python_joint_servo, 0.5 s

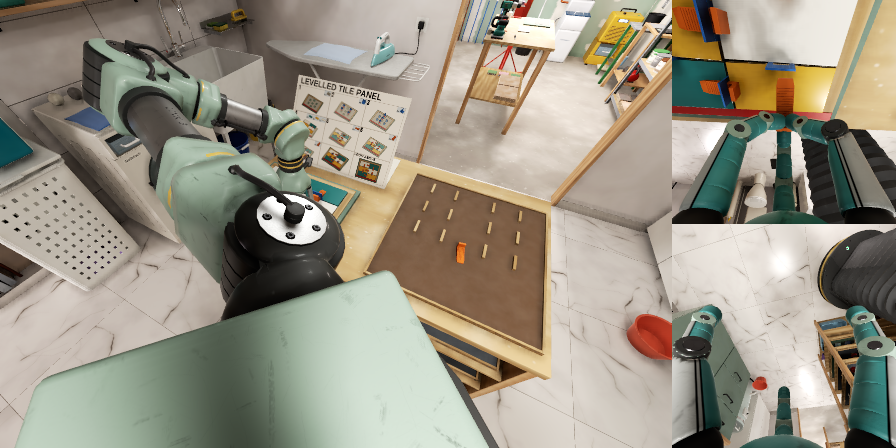R joints -9 101 12 114 -112 106 83, 344 -476 268, 0 0 -100, 0 100 0, 142, tips 0 -82 147, 71 41 147, -71 41 147. L joints 70 120 -104 113 -109 72 -42, 102 591 95, -7 -7 -100, 97 -23 -5, 3, tips 0 9 145, 7 -2 144, -10 -6 146. Torso joints 492. Base. Head 71 50. Camera 47 73 643, 21 61 -76, 95 -33 0
right.servo_j([-0.154, 1.769, 0.204, 1.998, -1.961, 1.857, 1.440])
right.gripper.move(0.142)
right.move_thumb(0.000, -0.082, 0.147)
right.move_index(0.071, 0.041, 0.147)
right.move_middle(-0.071, 0.041, 0.147)
left.servo_j([1.219, 2.091, -1.818, 1.972, -1.909, 1.261, -0.741])
left.gripper.move(0.003)
left.move_thumb(0.000, 0.009, 0.145)
left.move_index(0.007, -0.002, 0.144)
left.move_middle(-0.010, -0.006, 0.146)
torso.move(0.492)
base.move(0.000, 0.000, 0.000)
head.move(1.239, 0.870)

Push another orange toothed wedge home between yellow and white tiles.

right.servo_j([-0.151, 1.768, 0.202, 1.999, -1.963, 1.858, 1.440])
left.servo_j([1.217, 2.097, -1.831, 1.952, -1.897, 1.246, -0.768])
left.gripper.move(0.000)
left.move_thumb(0.000, 0.002, 0.141)
left.move_index(-0.004, -0.002, 0.139)
left.move_middle(0.004, 0.005, 0.136)
head.move(1.238, 0.870)
